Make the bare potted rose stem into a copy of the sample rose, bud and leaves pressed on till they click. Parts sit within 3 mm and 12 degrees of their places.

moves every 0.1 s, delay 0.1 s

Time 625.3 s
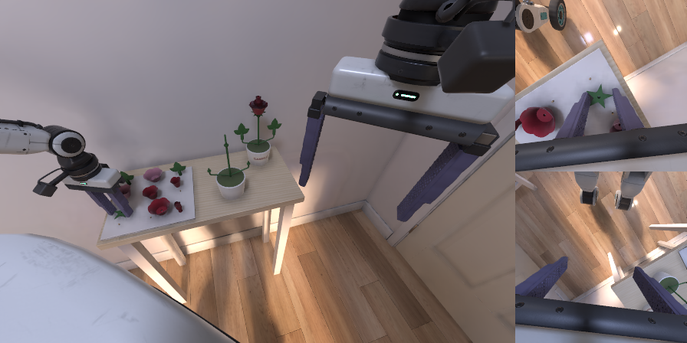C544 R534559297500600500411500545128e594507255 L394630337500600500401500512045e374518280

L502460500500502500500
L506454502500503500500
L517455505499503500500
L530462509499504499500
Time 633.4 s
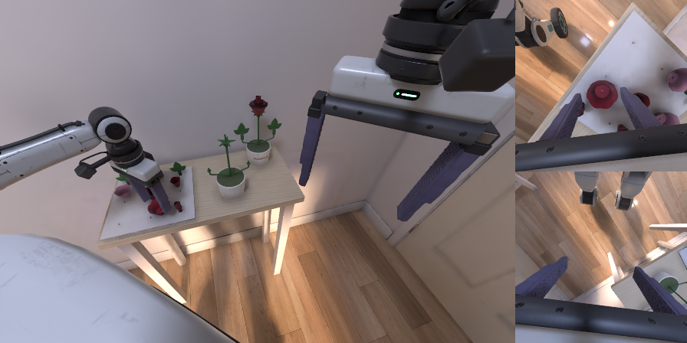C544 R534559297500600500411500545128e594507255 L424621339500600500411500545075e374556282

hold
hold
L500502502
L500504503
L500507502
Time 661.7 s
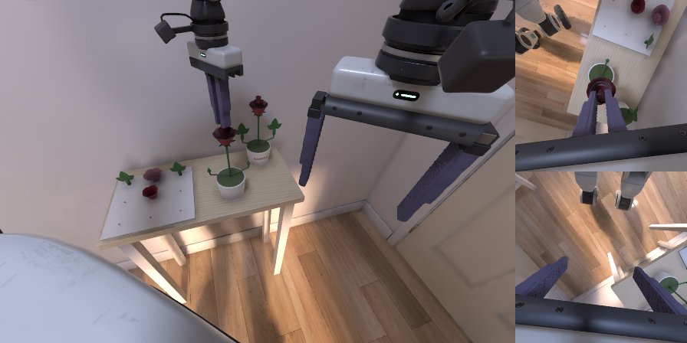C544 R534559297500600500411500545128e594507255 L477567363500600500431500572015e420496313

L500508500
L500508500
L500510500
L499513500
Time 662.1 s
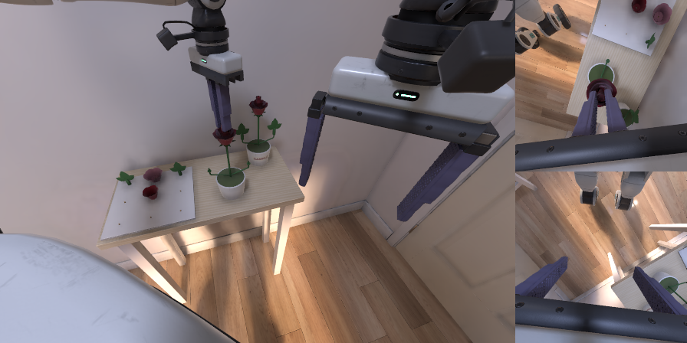C544 R534559297500600500411500545128e594507255 L477569363500600501431500572015e420497314

hold
hold
L500505501
L500499501
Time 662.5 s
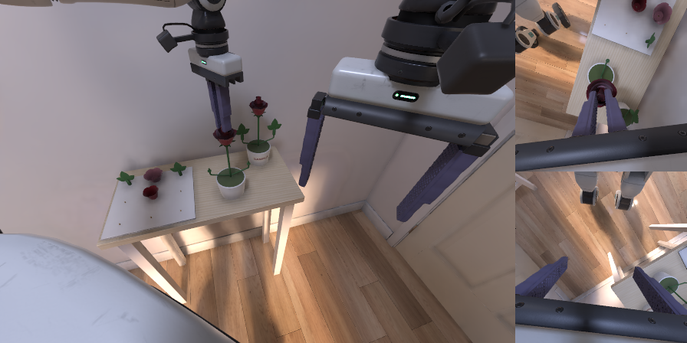C543 R534559297500600500411500545128e594507255 L477570363501600501431500572015e420497314

L500498500
hold
hold
hold
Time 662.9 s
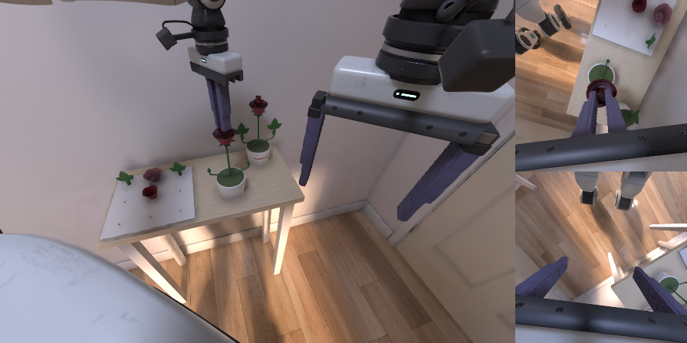C544 R534559297500600500411500545128e594507255 L477569363500600500431500572015e420497313

L500498500500500501510
hold
hold
hold
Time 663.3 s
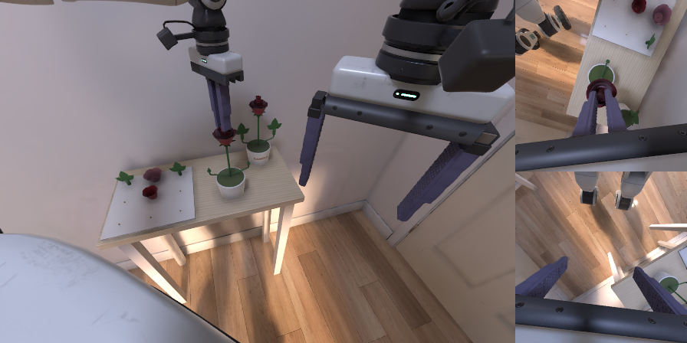C544 R534559297500600500411500545128e594507255 L477569363500600500431500572015e421497313

hold
L500500500
L500499500
L500493500
L497487500
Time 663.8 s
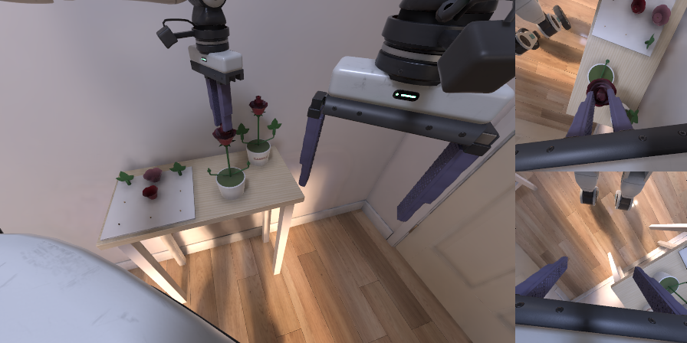C544 R534559297500600500411500545128e594507255 L477569363499600500431500572025e421497313

L483485497500502500500
L467487495500504500500
L456495494500507500500
L452505495500509500500
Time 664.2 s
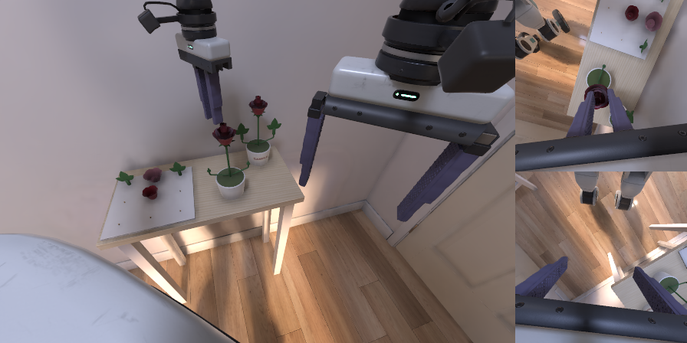C544 R534559297500600500411500545128e594507255 L469563362500600500433500574025e414496310

L456518500500510500500
L463530506499511501497
L471538512499511501500
L478542515500510501500
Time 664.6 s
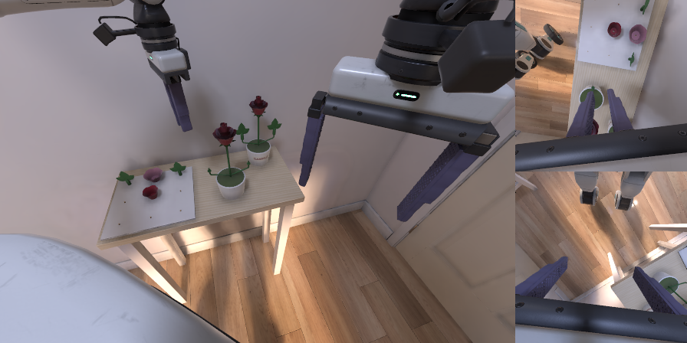C544 R534559297500600500411500545128e594507255 L451570362500600500445500584025e400504306

L481544516501510500500
L481545516501510500500
L481544516501510500500
L481544516501509500500
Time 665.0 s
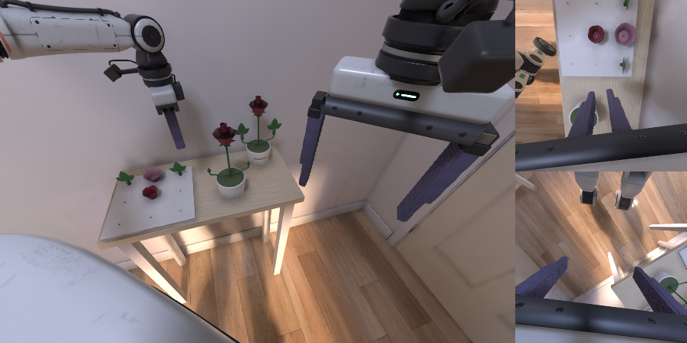C544 R534559297500600500411500545128e594507255 L441589368500600500459500591022e397512308

L479542518501509500500
L478538520500508500497
L478528519e509508509
L481517517501501500500
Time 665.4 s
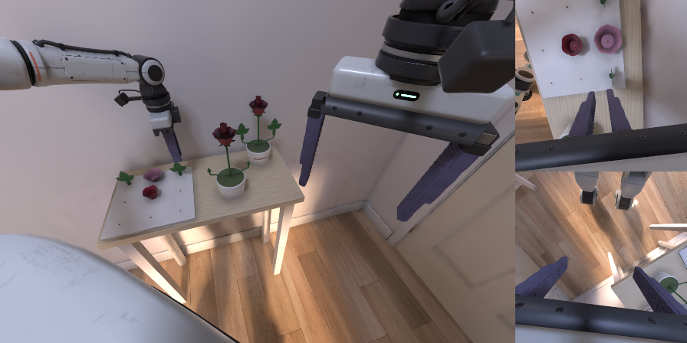C544 R534559297500600500411500545128e594507255 L432608376500600499472501596022e399519312

L489507510
L496502503
hold
hold
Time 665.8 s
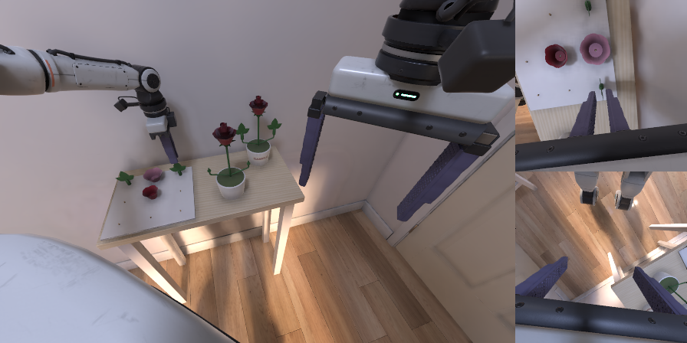C544 R534559297500600500411500545128e594507255 L426612380500600500473500596019e401521314

hold
hold
L500512501e506498503
L500524501e509501506
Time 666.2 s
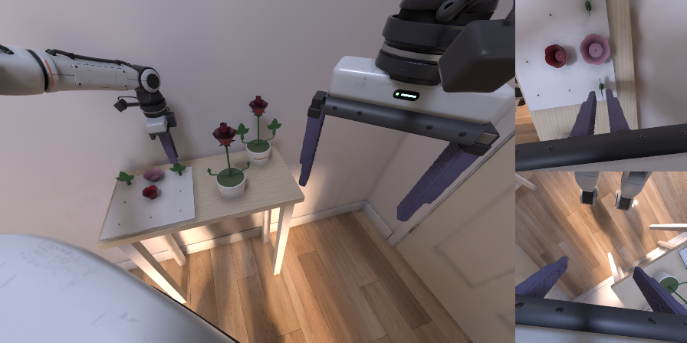C544 R534559297500600500411500545128e594507255 L426613381500600500473500596019e401521314

L500524500e509503507
L500517500e507502505
L500508500e505499503
L500503500
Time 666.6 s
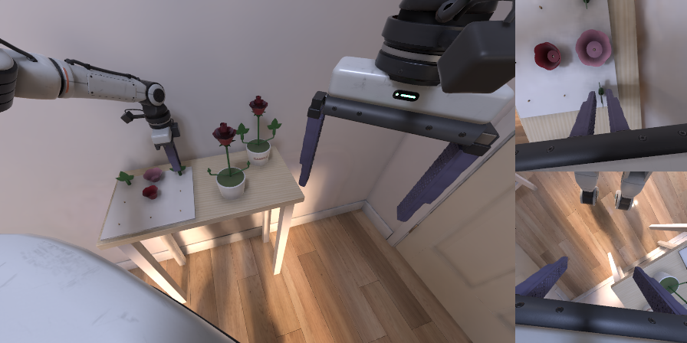C544 R534559297500600500411500545128e594507255 L426622381500600500473500596019e405521317

hold
hold
L500499500500500500481
hold
hold
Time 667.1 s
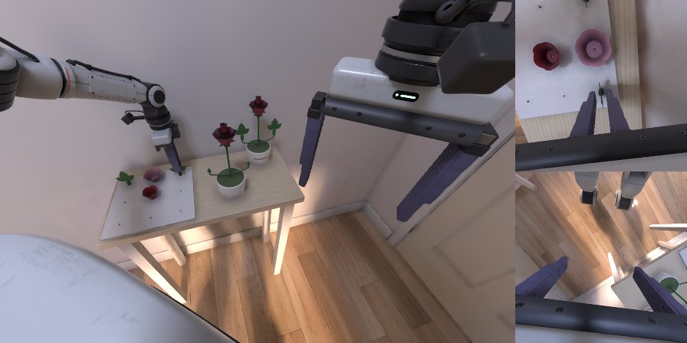C544 R534559297500600500411500545128e594507255 L426622381500600500473500596019e405521317

hold
hold
hold
L500488500
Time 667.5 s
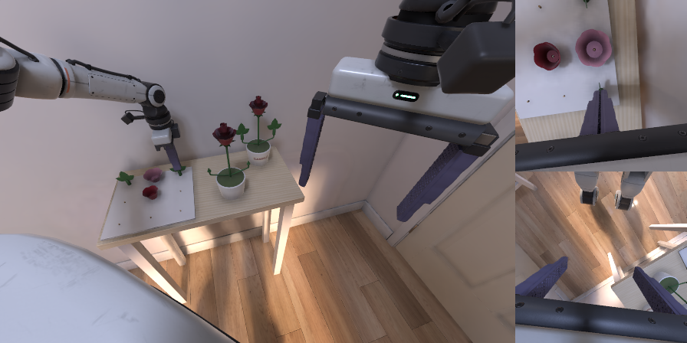C544 R534559297500600500411500545128e594507255 L426622381500600500473500596001e405521317

L500475500
L501463499
L503457496
L510460485
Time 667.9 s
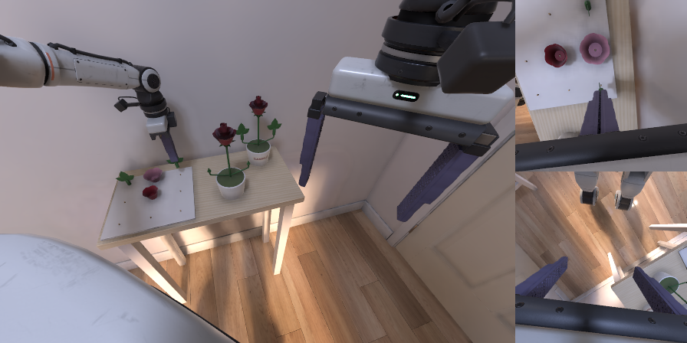C544 R534559297500600500411500545128e594507255 L427610380500600500473500596001e403517315

L517468473
L523478465
L526486461
L528489460
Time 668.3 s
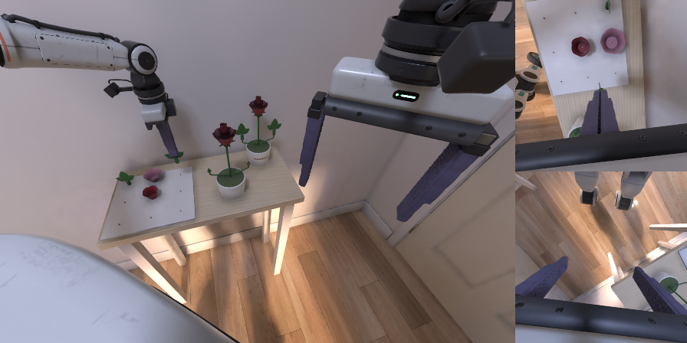C544 R534559297500600500411500545128e594507255 L435597368500600501473499596001e397510307

L528490459
L528489459
L529489461e501487492
L533490466499499500500e510482498
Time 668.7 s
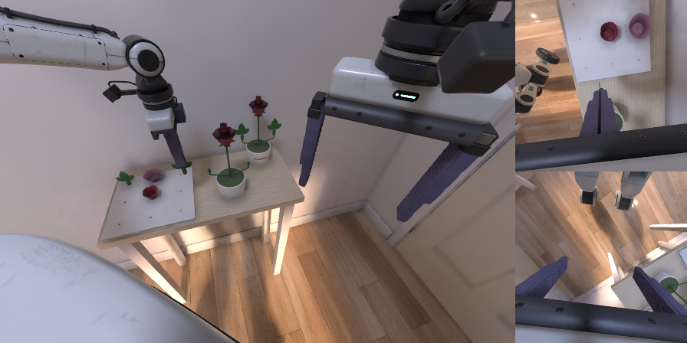C544 R534559297500600500411500545128e594507255 L447592351500600501473499596001e394506302

L539492472e519481504
L544494484e531480512
L548496496
L550498506e541492522
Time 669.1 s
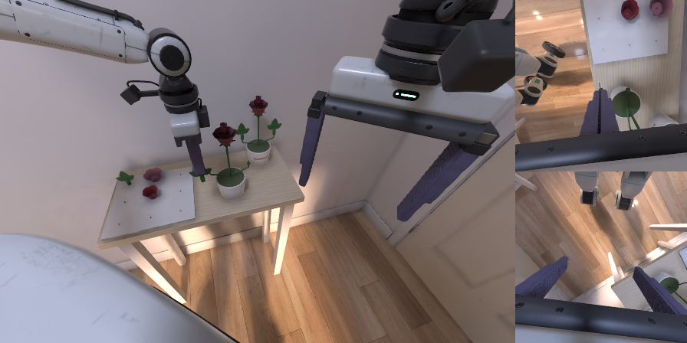C544 R534559297500600500411500545128e594507255 L465589341499600501472499596001e402498303

L550500511e537507525
L549501514e537511524
L547501514e537511521
L540500512e530512517
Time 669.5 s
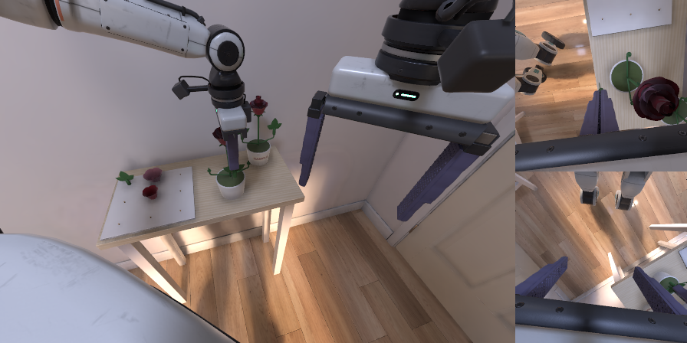C544 R534559297500600500411500545128e594507255 L486588346499600500472500596001e421497314

L530501509
L517501505
L506500502
hold
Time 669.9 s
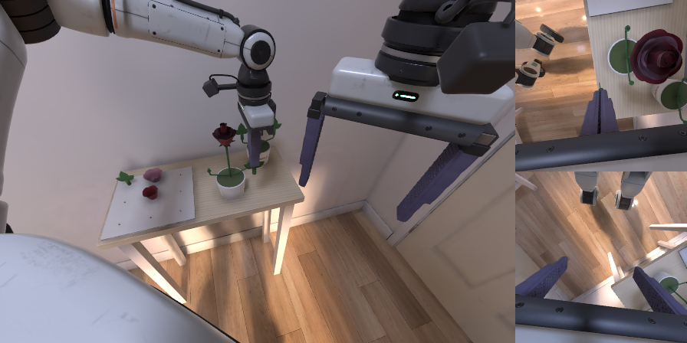C544 R534559297500600500411500545128e594507255 L497589349499600500472500596001e432501319

hold
hold
hold
L496500513
L492500527
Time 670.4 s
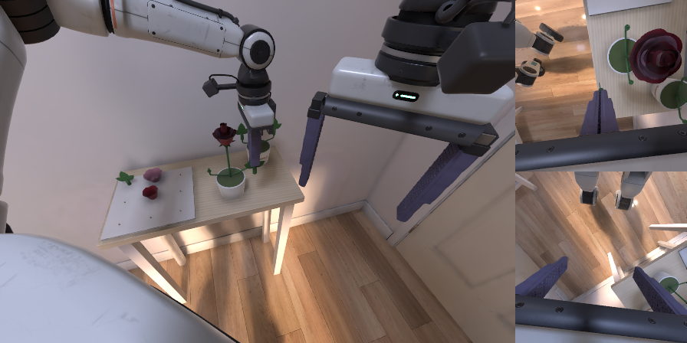C544 R534559297500600500411500545128e594507255 L497589349500600500472500596001e432501319

L490501535500500499500
L490502536
L492505527
L495509516
